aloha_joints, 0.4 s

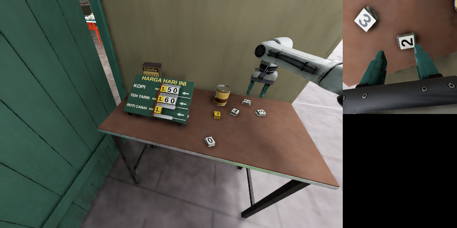R joints 99 82 -87 73 81 -91 51, 557 -604 74, 0 1 -100, 98 22 0, 52. Torso joints 304. Base. Head -49 43. Camera 497 133 477, 48 -55 -68, -75 -66 0
[1.731, 1.424, -1.511, 1.278, 1.417, -1.593, 0.893, 0.55, 0.304, 0.000, 0.000, 0.000, -0.850, 0.750]

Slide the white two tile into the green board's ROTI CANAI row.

[1.700, 1.363, -1.510, 1.258, 1.351, -1.569, 0.901, 0.55, 0.303, 0.000, 0.000, 0.000, -0.848, 0.751]
